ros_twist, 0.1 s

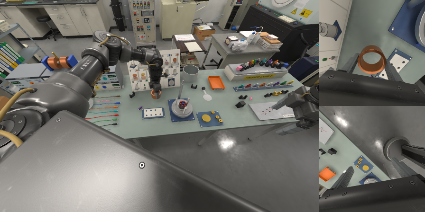R 480 -310 1181, 0 0 -100, -100 0 0, 110. L 594 276 935, 0 0 -100, -71 -70 0, 72. Base. Camera 116 31 1546, 51 23 -83, 41 -91 0

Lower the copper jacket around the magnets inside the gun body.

right_twist: {linear: {x: 0.000, y: 0.000, z: 0.000}, angular: {x: 0.00, y: 0.00, z: 0.00}}
right_gripper: {position: 0.110}
left_twist: {linear: {x: -0.017, y: -0.148, z: 0.146}, angular: {x: 0.00, y: -0.01, z: -0.60}}
left_gripper: {position: 0.063}
cmd_vel: {linear: {x: 0.000, y: 0.000}, angular: {z: 0.00}}
